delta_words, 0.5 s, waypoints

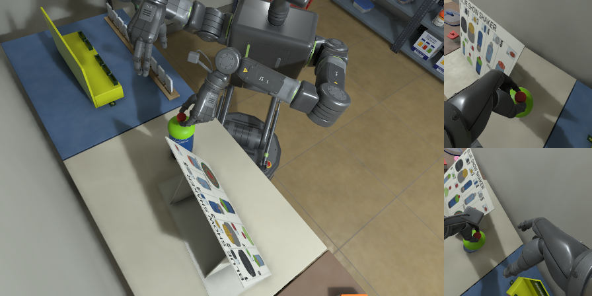R -120 567 637, 0 100 -1, -37 -1 -93, 96, tips 15 -13 123, 24 106 124, 7 107 126, -10 40 66, -21 39 59. L -37 734 574, -58 80 17, -7 -25 97, 14, tips 15 -27 124, 16 -66 125, 7 -45 63, -10 -42 56, -22 -42 51. Base. Camera 1723, 10 84 54, 99 -11 0

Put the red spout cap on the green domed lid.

R right 0 tipaway 0t500500501i500500500r500500499l500501499 L down 8 away 4 tipnear 15 tipright 1 close 14t501487497i502512497m500500500r500500500l500500500 B500500500
